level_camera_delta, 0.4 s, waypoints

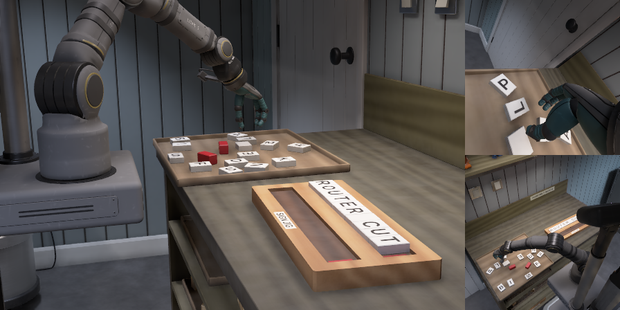R 36 302 1649, 0 100 -1, 80 0 60, 41, tips 13 13 104, 18 66 105, 3 67 105. Base. Camera 369, -1 23 97, 100 3 0

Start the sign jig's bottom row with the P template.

R469521586501494500499t500500500i500500500m500500500 B500500500
